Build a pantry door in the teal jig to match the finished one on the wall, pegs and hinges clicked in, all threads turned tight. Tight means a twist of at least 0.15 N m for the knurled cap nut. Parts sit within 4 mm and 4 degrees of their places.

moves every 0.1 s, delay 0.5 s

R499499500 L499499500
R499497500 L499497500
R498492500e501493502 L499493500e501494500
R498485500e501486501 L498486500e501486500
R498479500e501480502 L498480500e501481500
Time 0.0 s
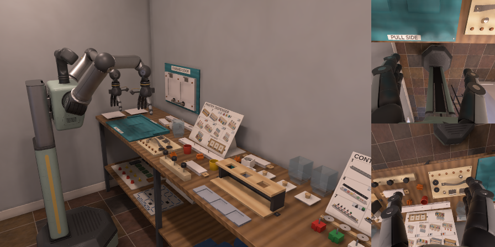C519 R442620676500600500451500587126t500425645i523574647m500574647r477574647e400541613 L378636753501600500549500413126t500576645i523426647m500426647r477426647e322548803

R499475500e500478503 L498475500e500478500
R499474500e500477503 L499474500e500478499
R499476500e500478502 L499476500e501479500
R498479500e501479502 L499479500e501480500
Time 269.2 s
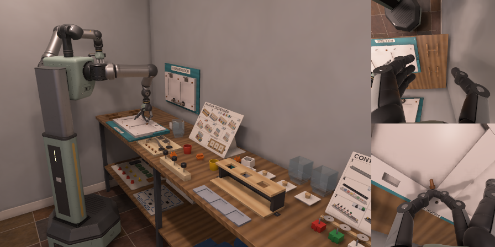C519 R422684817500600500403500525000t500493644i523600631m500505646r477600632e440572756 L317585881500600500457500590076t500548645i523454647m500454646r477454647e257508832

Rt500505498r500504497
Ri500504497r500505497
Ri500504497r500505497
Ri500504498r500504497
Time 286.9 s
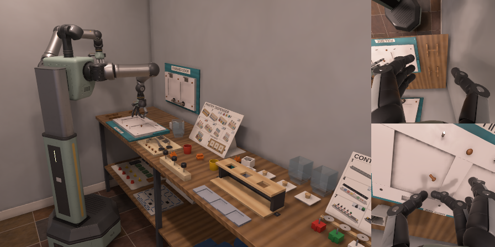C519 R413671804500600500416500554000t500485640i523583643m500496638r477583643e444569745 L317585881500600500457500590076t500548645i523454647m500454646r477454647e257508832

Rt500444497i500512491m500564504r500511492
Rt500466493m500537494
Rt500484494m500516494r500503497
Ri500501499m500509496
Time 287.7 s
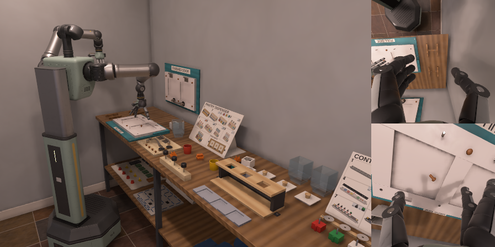C519 R413671804500600500416500554126t500426646i523602629m500570650r477602630e444569745 L317585881500600500457500590076t500548645i523454647m500454646r477454647e257508832

R499500499500466500500t500511500m500491499e499497504
R499500499500460501500t500509500m500490500
R499500499500456501500t500507500m500489500e499495504
R499501500501454500500t500507500m500488500
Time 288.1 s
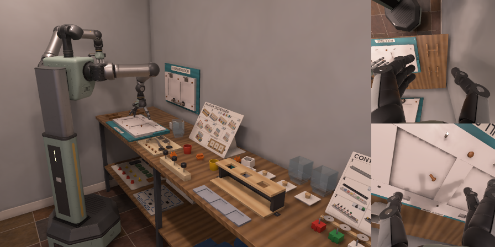C519 R413671804500600501410500544126t500426645i523603629m500571647r477602629e444569744 L317585881500600500457500590076t500548645i523454647m500454646r477454647e257508832

R499501499500454500500t500506500m500488500
R498500498499454501500t500507500m500489498e497493509
R498500499500454501500t500507499m500489493
R499500500500454500500t500508500m500489489
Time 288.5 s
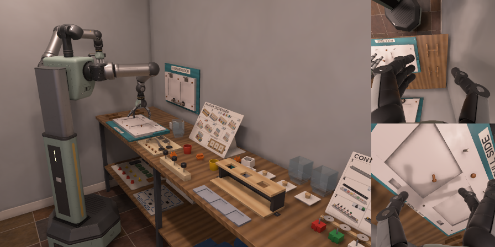C519 R413672804498600500401498483101t500439645i523603629m500558647r477603629e444567745 L317585881500600500457500590076t500548645i523454647m500454646r477454647e257508832

R499501499500453500500t500509500m500489486
R499500499500454500500t500509497m500490490e495494511
R499500499499454500500t500509493m500490494
R498500499499454500500t500509490m500490498e497501508
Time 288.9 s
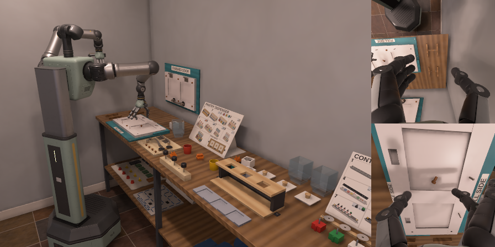C519 R413672804498600498435497424080t500446645i523603629m500543645r477603629e443565747 L317585881500600500457500590076t500548645i523454647m500454646r477454647e257508832

R498501499500454500500t500509488m500494500
R499501499500454499500t500510489m500495500
R499500499500453499500t500510493
R498500499500453499500t500508497e499504503
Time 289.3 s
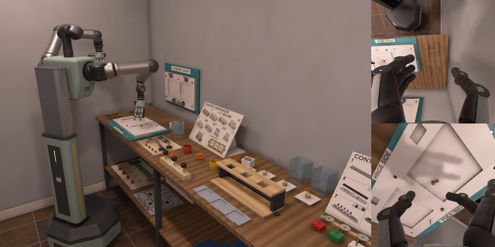C519 R413673804500600496499496400056t500456643i523603629m500530631r477603629e442562751 L317585881500600500457500590076t500548645i523454647m500454646r477454647e257508832

R498500499500454499500t500507499
R499501498500457499500t500506500
R499501498500459499500t500505500i500499501m500497499r500499501
R499500499500465499500t500507498i500495504m500491496r500497503
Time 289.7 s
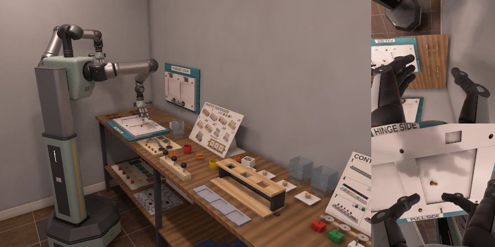C519 R413674804503600496556495417039t500467631i523603629m500523631r477603629e441562752 L317585881500600500457500590076t500548645i523454647m500454646r477454647e257508832

R499500499500472500500t500501500i500499500m500501500r500500501
R498503499500481500500i500501499m500502501
R499507499500489500500m500505502r500501499
R499512499
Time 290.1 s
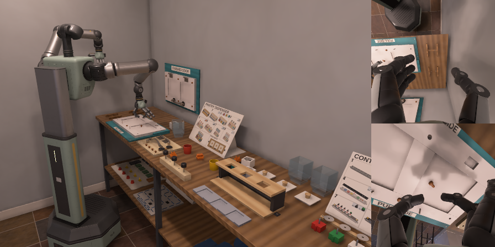C519 R413674803506600499595494471030t500474629i523603629m500522631r477603629e441563752 L317585881500600500457500590076t500548645i523454647m500454646r477454647e257508832

R499514499r500502498
R499515500r500503497
R499515500
R499515499
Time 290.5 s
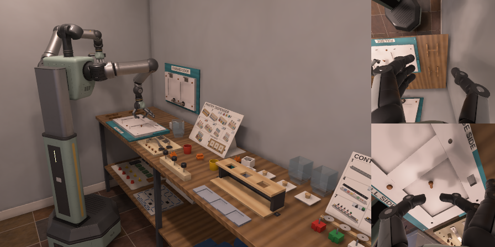C519 R413676803507600501599493509027t500477629i523602629m500521630r477601630e441563752 L317585881500600500457500590076t500548645i523454647m500454646r477454647e257508832

R499513499
R499507499
hold
hold
